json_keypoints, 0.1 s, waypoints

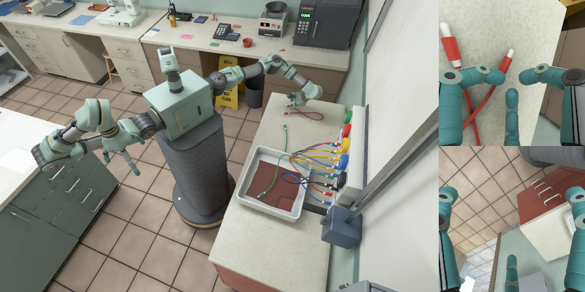R 217 -344 441, 0 0 -100, 57 82 0, 142, tips 0 -82 147, 71 41 147, -71 41 147. L 205 699 38, -56 11 -82, -80 16 58, 21, tips 0 19 131, 16 -9 131, -16 -9 131. Base. Camera 852 -349 1132, -51 33 -79, 63 77 -8
{"right": {"points": [217.1, -343.7, 561.0, 171.0, -410.0, 440.8, 263.7, -277.0, 441.2], "thumb": [0.0, -81.8, 146.7], "index": [70.7, 40.8, 146.7], "middle": [-70.7, 40.8, 146.7]}, "left": {"points": [272.5, 684.9, 136.6, 188.5, 702.0, 50.2, 221.2, 695.4, 26.7], "thumb": [0.0, 18.9, 131.3], "index": [15.7, -9.1, 131.2], "middle": [-15.8, -8.9, 131.1]}, "base": [0.0, 0.0, 0.000]}

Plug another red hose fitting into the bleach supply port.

{"right": {"points": [217.7, -344.3, 561.0, 171.2, -409.9, 440.6, 263.9, -277.0, 441.4]}, "left": {"points": [273.7, 707.3, 130.0, 195.3, 697.8, 38.7, 216.3, 700.2, 24.0], "thumb": [0.0, 12.7, 128.7], "index": [7.4, -4.4, 126.5], "middle": [-7.5, -4.2, 126.5]}, "base": [0.1, -0.3, 0.000]}
